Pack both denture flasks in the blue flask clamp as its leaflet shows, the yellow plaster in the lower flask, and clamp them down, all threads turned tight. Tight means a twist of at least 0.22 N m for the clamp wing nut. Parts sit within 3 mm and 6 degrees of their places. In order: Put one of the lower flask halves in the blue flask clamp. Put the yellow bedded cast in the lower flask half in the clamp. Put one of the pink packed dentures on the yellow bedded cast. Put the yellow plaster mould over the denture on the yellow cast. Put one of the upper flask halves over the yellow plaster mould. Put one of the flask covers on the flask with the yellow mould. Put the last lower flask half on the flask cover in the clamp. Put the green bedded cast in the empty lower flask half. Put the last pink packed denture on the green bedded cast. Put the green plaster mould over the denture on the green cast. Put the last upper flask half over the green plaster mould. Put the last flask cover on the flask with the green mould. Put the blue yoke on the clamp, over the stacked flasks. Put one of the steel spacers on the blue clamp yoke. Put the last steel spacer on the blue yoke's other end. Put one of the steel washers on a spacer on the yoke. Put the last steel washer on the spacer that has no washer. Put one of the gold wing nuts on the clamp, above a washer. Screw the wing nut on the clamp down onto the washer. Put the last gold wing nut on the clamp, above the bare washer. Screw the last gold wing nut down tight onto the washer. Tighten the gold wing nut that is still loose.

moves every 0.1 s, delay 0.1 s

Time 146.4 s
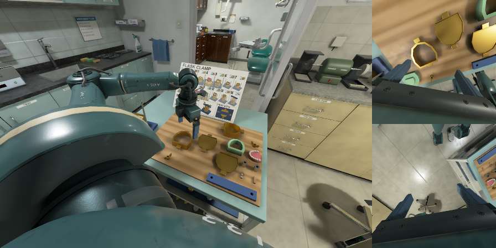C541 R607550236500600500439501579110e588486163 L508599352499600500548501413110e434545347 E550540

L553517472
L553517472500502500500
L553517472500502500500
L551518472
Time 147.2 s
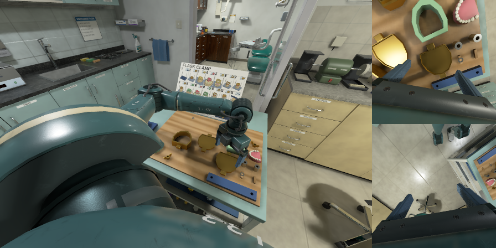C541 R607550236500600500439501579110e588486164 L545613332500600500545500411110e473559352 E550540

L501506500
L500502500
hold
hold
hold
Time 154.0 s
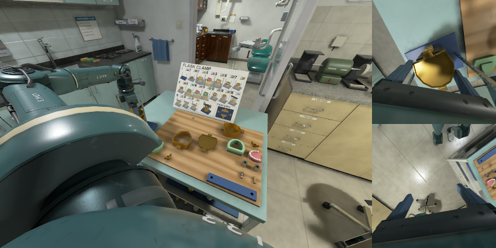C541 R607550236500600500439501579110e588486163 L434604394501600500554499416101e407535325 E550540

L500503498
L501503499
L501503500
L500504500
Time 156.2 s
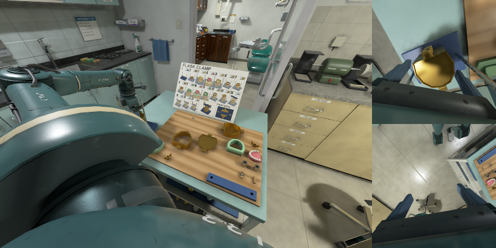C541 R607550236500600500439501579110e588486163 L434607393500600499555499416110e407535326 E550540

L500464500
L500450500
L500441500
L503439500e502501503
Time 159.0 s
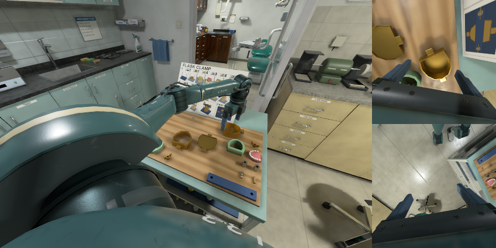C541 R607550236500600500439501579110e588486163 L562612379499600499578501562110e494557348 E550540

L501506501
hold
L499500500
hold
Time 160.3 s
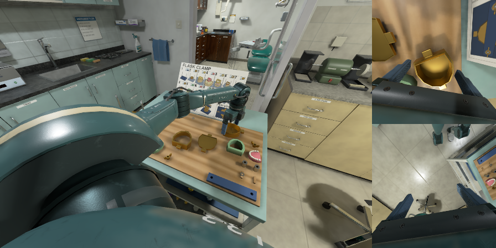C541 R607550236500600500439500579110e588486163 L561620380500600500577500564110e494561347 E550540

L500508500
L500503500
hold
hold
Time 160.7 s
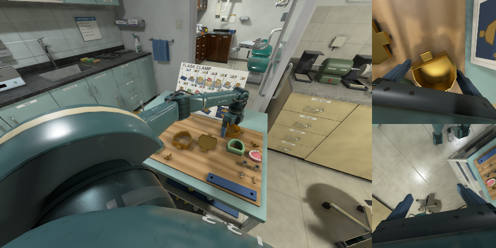C541 R607550236500600500439500579110e588486163 L561624380500600500577500564110e494562346 E550540

L500500500500500500480
hold
hold
hold
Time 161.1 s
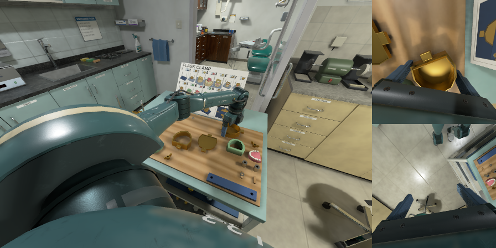C541 R607550236500600500439500579110e588486163 L561624380500600500577500564101e494562346 E550540

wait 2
L500493500
L500485500
L498470500500501499500
L493458500500503499500
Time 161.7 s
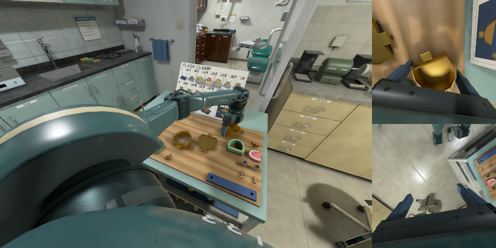C541 R607550236500600500439501579110e588486163 L561621379499600500577501563101e493560347 E550540

L481452502501507499500
L469455503500511500500
L457463504500516500500
L449471505500519500500
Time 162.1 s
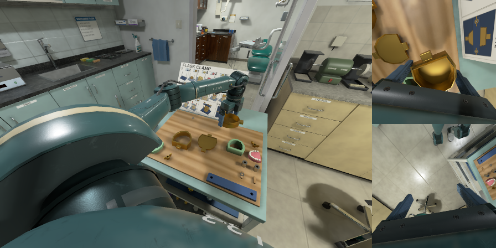C541 R607550236500600500439500579110e588486163 L551604381500600500585500553101e479554352 E550540

L444476505500521500500
L443478505499521500500
L443478504499521500500
L443478505500522500500
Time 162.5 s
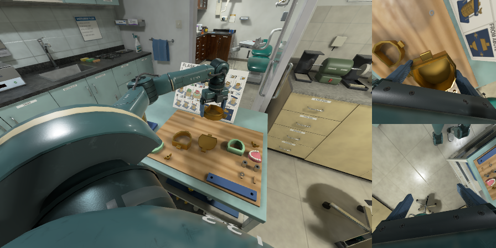C541 R607550236500600500439500579110e588486163 L531595383500600500596500529101e463551354 E550540

L443478505500522500500
L443478505500521500500
L444478504500521500500
L444478504500521500500
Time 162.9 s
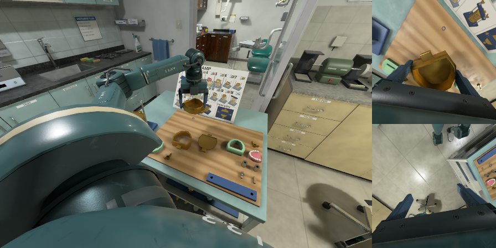C541 R607550236500600500439500579110e588486163 L504586386500600500600500494101e438544348 E550540

L443478505500521500500
L443478505500521500500
L444479505500521501500
L444480505500521501500
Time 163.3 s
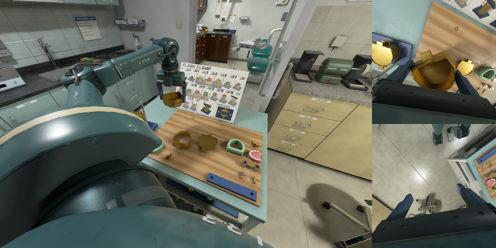C541 R607550236500600500439501579110e588486163 L480578388500600500593500463101e422539340 E550540

L444481504499521500500
L443482505500522500500
L442485505500522500500e480495480
L444490504500521501500e483499482
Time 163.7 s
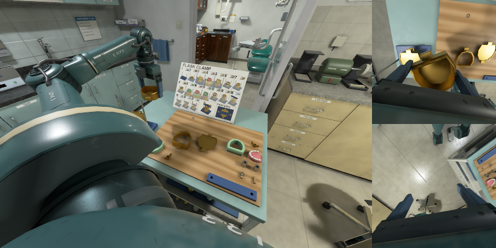C541 R607550236500600500439501579110e588486163 L456571391500600500576500436101e412535331 E550540

L449503504500519501500e486498484
L456517503500517501500
L471531502500511501500
L486538501500506500500
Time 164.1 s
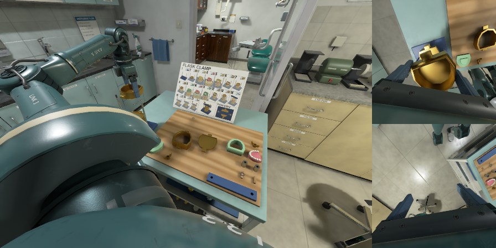C541 R607550236500600500439501579110e588486163 L436575393499600500557500418101e407534325 E550540

L496542500
L500541499
L500536499
L500529499
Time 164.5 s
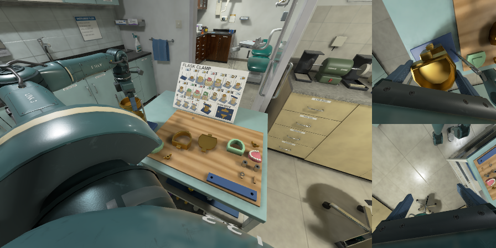C541 R607550236500600500439501579110e588486163 L434594393500600500554500416101e406534324 E550540

L501517499
L501507499
L500501499
L500498500
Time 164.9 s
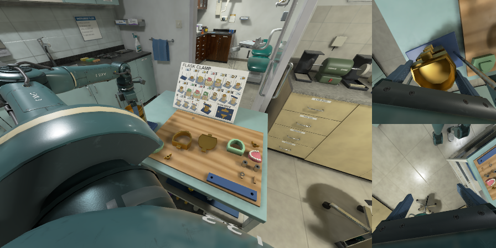C541 R607550236500600500439501579110e588486163 L434602393500600500554500416101e406534324 E550540

hold
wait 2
L501498499
L501501500499499500500
L501503500
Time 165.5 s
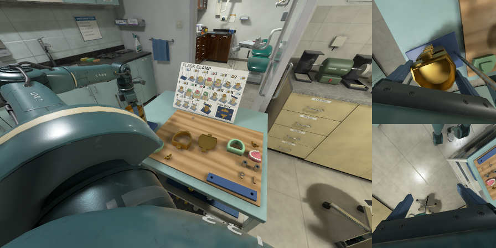C541 R607550236500600500439501579110e588486163 L434602393500600500554500416101e407534325 E550540

L500503500
L500503499500500501500e500504501
L500503499
L501503499
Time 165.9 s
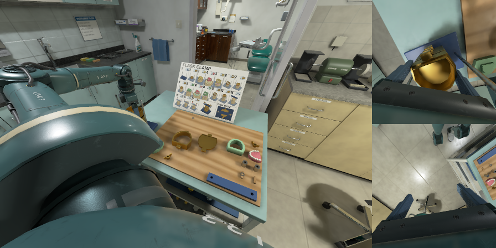C541 R607550236500600500439501579110e588486163 L434605394499600499555500416101e407535325 E550540

L500502499
hold
L500500500
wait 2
L500498500
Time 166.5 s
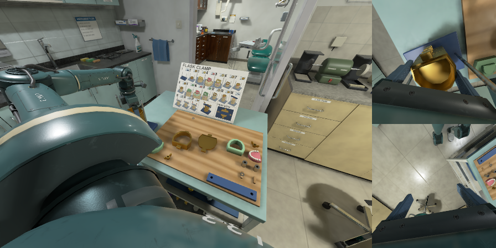C541 R607550236500600500439501579110e588486163 L434606394499600499555500416101e407535326 E550540

hold
hold
hold
L500497500
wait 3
L500500499500500500510
hold
hold
L500500500
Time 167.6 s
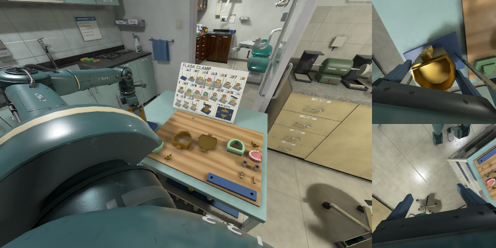C541 R607550236500600500439500579110e588486164 L434606394499600500555500416110e407535326 E550540

hold
hold
L500492500
L500482500
L500465500
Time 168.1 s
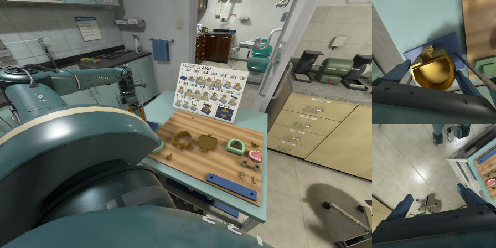C541 R607550236500600500439501579110e588486163 L434603394499600499555500416110e407535325 E550540

L500450499
L502440497
L506442492500501500500e499501499
L518459476500503500500
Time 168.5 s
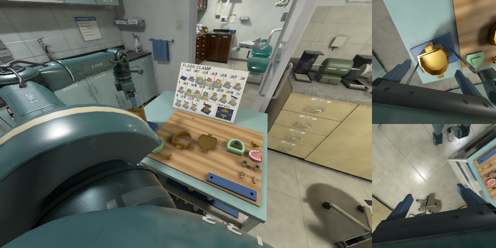C541 R607550236500600500439501579110e588486164 L434582393499600500555500416110e406534324 E550540

L531479460500504500500
L538492451500505500500
L540498449499505499500e490501484
L539508449499505499500e493503488
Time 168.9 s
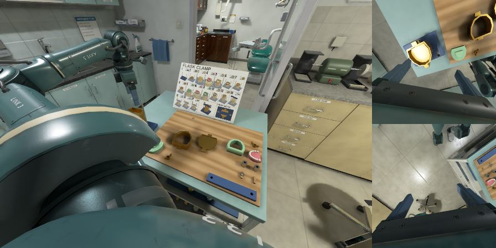C541 R607550236500600500439501579110e588486164 L445573379499600501551501414110e402533319 E550540

L536520452499505499500
L528536463
L520551475499502499500
L511561487
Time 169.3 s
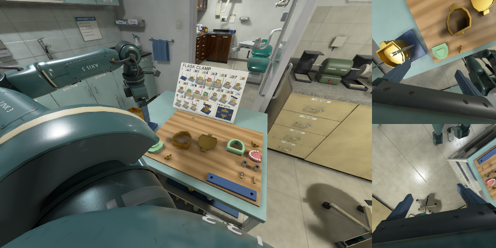C540 R607550236500600500439500579110e588486164 L460584359499600501545501411110e399533314 E550540

L504563495e502501505
L501556498e505503509
L500545499e506502510
L500529499e504502507
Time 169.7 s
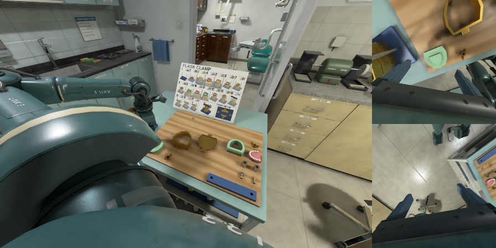C541 R607550236500600500439501579110e588486163 L461609356500600500544500410110e402533317 E550540

L500514500
L500505500
hold
hold
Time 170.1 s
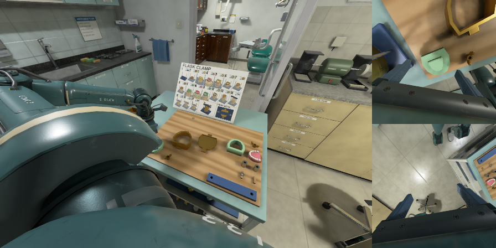C541 R607550236500600500439500579110e588486163 L461615356500600500544500410110e402534318 E550540

L500500500
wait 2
L500501499500500500460
L501503499500500500460
L501505498500500500460
L501508498500499500460
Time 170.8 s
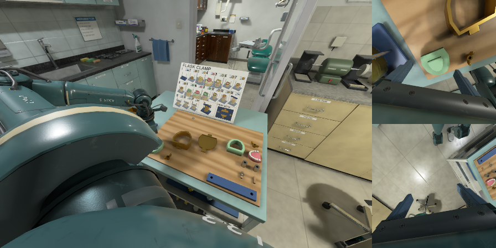C541 R607550236500600500439500579110e588486164 L462615356500600500544500410099e402534318 E550540

L501512498500499500465
L501514499500500500500
L500511500
L500506500
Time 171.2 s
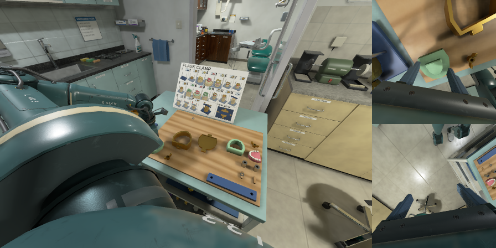C541 R607550236500600500439501579110e588486163 L462621355500600500545500411058e403534321 E550540

L500502500
hold
hold
L500500500500500500481
hold
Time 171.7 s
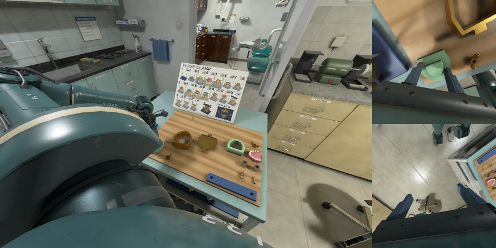C541 R607550236500600500439501579110e588486163 L462621355500600500545500410055e404534321 E550540

hold
hold
hold
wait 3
L500494500
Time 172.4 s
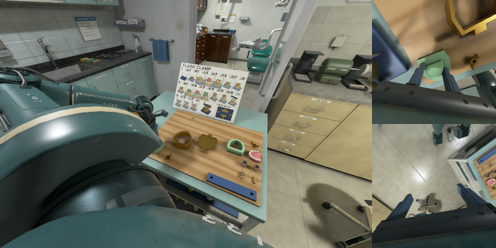C541 R607550236500600500439501579110e588486163 L462621355500600500545500410044e404534321 E550540

L500486500
L500474500
L500463500
L500457500e494499488
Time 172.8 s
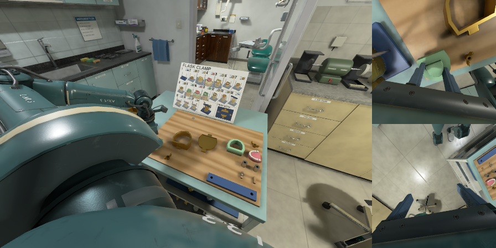C541 R607550236500600500439501579110e588486163 L462614355500600500545500411044e402533319 E550540

L499456501e494502489
L497454504e494503491
L494452507e497502495
L490452512500499500500
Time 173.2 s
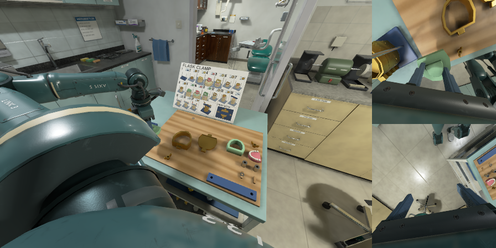C541 R607551236501600500439501579110e589486164 L461592357500600500545500411044e399534313 E550540

L485452518500498501500
L479454525500497501500
L474459531500497500500
L470468537500497500500e506485507
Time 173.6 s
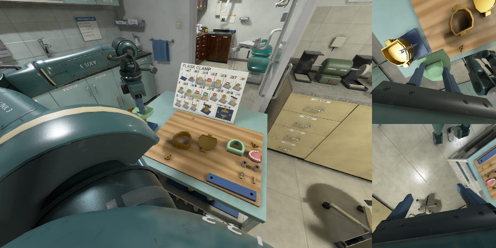C541 R607551236500600500439501579110e589486163 L452573367500600500548500412044e400533315 E550540

L466478541500496500500e508477507
L465488543500496501500e509484510
L465498542501496501500e510495515
L471516535501497501500
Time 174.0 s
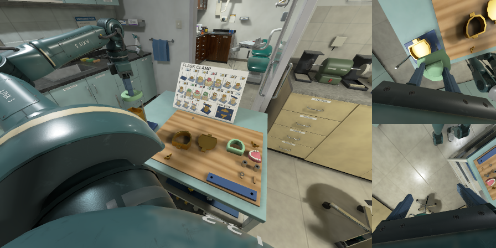C541 R607550236500600500439500579110e588486164 L440566382500600499552499415044e403527318 E550540

L479532525501498500500
L488540514
L495542506501499501500
L499538501
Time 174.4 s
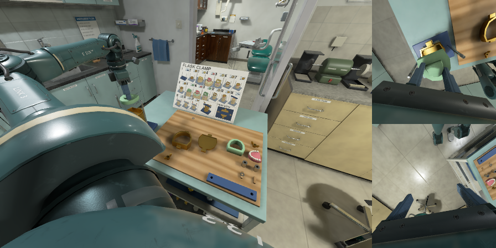C541 R607550236500600500439500579110e588486163 L432581392500600500555500416044e405528322 E550540

L500531500
L500520500
L500510500
L500503500
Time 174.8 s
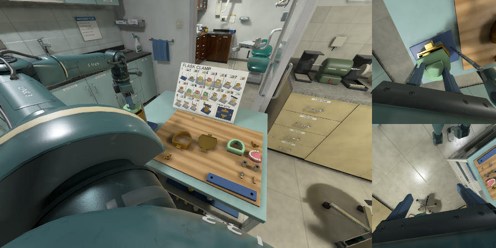C541 R607550236500600500439501579110e588486163 L432591392500600500555500416044e406528322 E550540

hold
hold
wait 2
L500501499
L500503499501500499500
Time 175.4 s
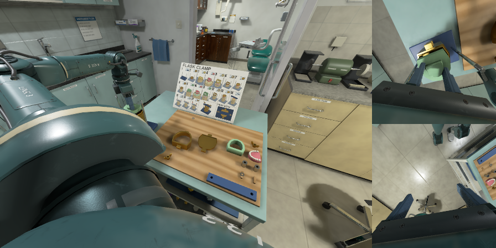C541 R607550236500600500439501579110e588486163 L432591392499600500555500416044e405528322 E550540

L500505499
L500505499
L500505499
L500505500
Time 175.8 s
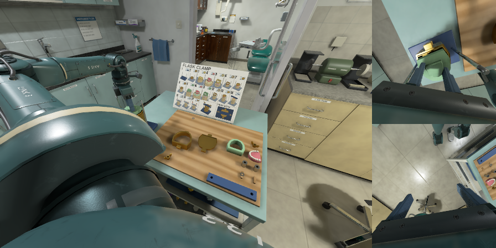C541 R607550236500600500439501579110e588486163 L432594392500600501555501416044e405528322 E550540

L500505500
L500505500
L500505500
L500505500
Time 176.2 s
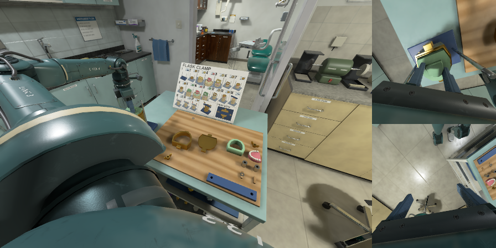C541 R607550236500600500439501579110e588486163 L432596392500600501555501416044e405528322 E550540

L500505500
L500505500
L500505499
L500505499
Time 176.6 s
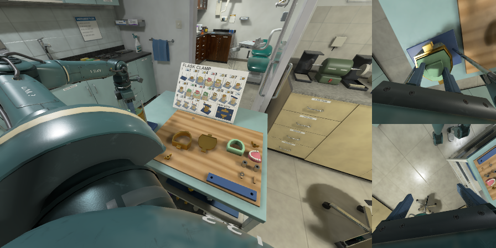C541 R607550236500600500439501579110e588486163 L432599392500600501555501416044e406528322 E550540

L500506500
L500506500
L500505500
L500503500
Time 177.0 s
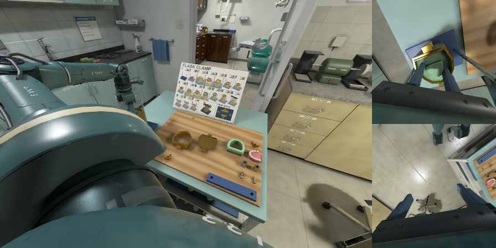C541 R607550236500600500439501579110e588486163 L432601392500600501555501416044e406529323 E550540

L500503499
hold
hold
L500500500
hold
hold
hold
L500499500
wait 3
L500500500500500500510
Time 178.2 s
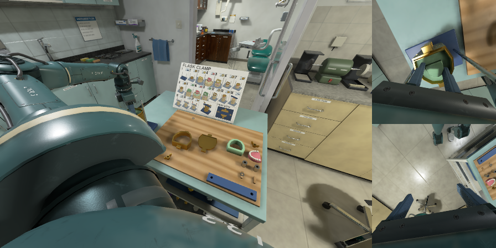C541 R607550236500600500439501579110e588486163 L432601392500600501555501416044e406529323 E550540

L500500500500500500506
hold
hold
hold
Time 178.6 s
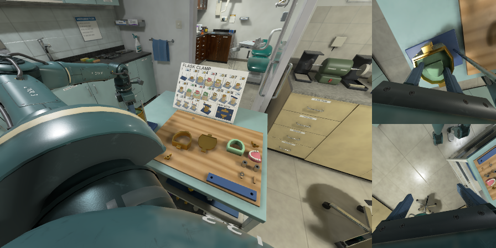C541 R607550236500600500439501579110e588486163 L432601392500600501555501416050e406529323 E550540

hold
L500493500
L500483500
L500465499
L502451499500501500500
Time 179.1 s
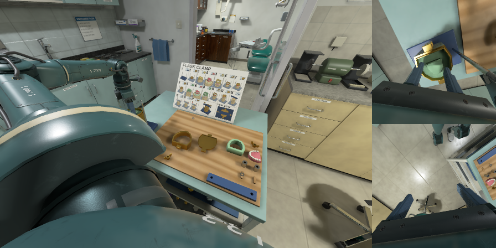C541 R607550236500600500439501579110e588486163 L432593392500600501555501416050e405527322 E550540

L511446496500504500500
L523452492500507500500e501499501
L540471486500511500500e503504506
L553490482499515500500
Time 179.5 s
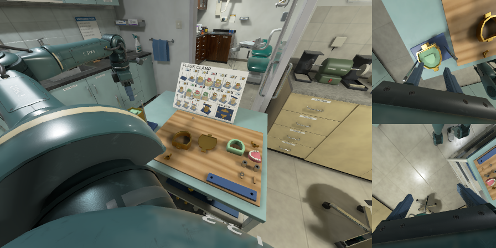C541 R607550236500600500439501579110e588486164 L439575389501600502549501413050e405526321 E550540

L559505480499517501500
L560511480500516500500
L560515479500516500500
L558517480499517500500
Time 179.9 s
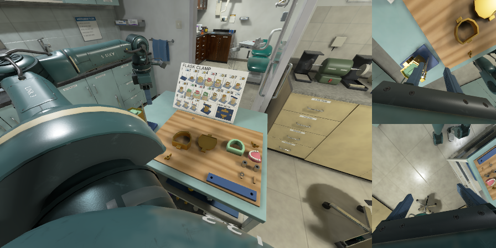C541 R607550236500600500439501579110e588486164 L466578379500600502524502403050e410530329 E550540

L558518480499517500500
L558517480499516499500
L558517480500516499500
L557517480500516500500
